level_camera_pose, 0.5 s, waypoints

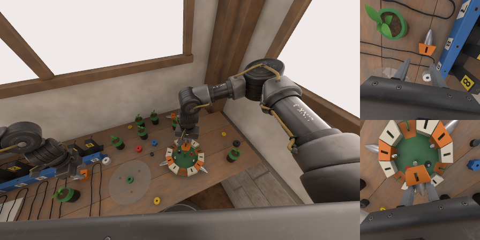R 35 577 330, 0 100 0, -99 0 16, 29. L -474 602 185, -1 100 -1, -39 0 92, 50. Base. Head -3 50. Camera 1521, 0 77 64, 100 0 0
R509644333500600500401500516029 L381651296499600499461500592050 B500500500 E500500

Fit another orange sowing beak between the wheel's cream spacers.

R509644332500600500401500517027 L367660294499600500461500592050
